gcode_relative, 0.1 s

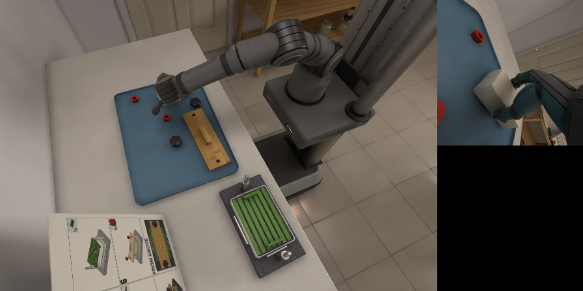R 524 -157 39, -32 -25 -92, 20 -96 19, 55, tips 13 5 105, 20 73 105, 6 73 105. Base. Camera 598 447 674, -19 -45 -87, -92 38 1

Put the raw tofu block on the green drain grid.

G91 G1 X-2.1 Y13.8 Z12.3 A0.0 B0.0 C1.5 S40.2
